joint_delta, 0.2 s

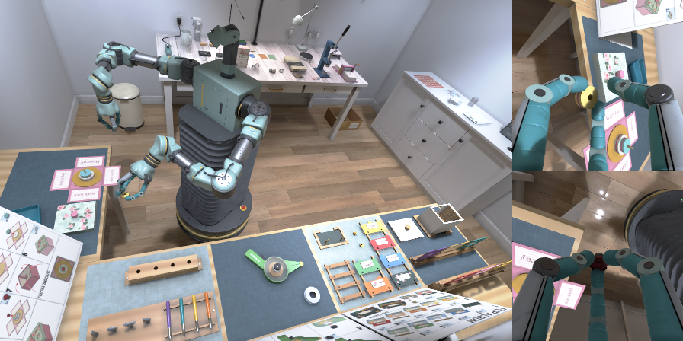R joints 90 63 -87 116 129 -113 -45, 429 -324 109, 0 0 -100, -71 70 0, 14, tips 0 -13 147, 14 8 146, -14 8 146. L joints 74 23 -83 111 56 -107 -65, 616 47 120, 81 -4 -58, 58 -3 81, 28, tips 0 22 147, 20 -11 147, -19 -11 146. Torso joints 307. Base. Camera 872 694 987, -62 -31 -72, -61 77 19

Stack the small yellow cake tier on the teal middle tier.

R500500500500500500500486t500508496i489495494m512494493 L515419487419459625388485t500500500i492501498m507500498 B500500500
